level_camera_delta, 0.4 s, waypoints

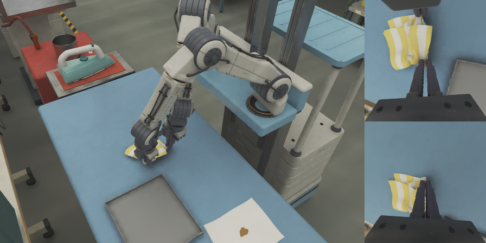R -46 877 765, -19 97 18, 70 26 -67, 2. L -123 877 688, -7 95 30, 69 26 -67, 6. Camera 1745, 0 70 71, 100 0 0

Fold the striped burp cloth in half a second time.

R501502500499500498498 L500501498499500499501
